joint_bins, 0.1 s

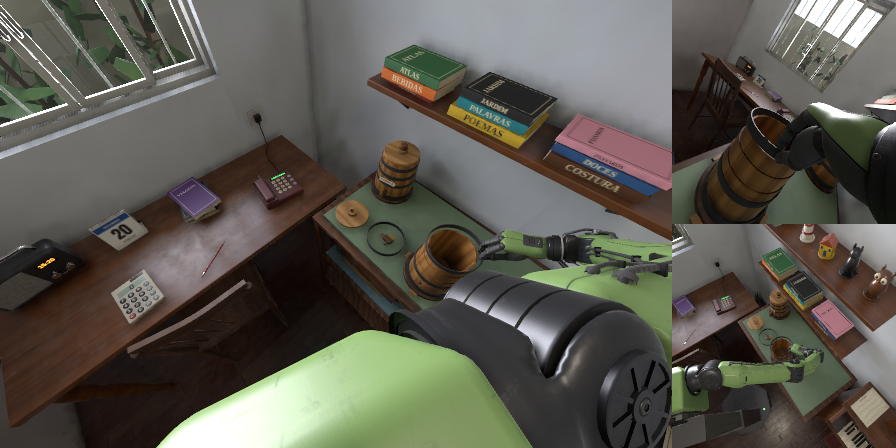R joints -53 73 53 75 43, 200 -553 1034, 27 26 -93, 69 63 37, 0, tips 16 43 124, 24 55 125, 6 55 125, -10 43 56. Torso joints 920. Base. Camera 114 -29 1661, 50 -22 -84, -41 -91 0

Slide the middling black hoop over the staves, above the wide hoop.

128 127 129 126 127 0 128 128 128 128 128 128 128 128 128 128 128 128 129 128 128 128
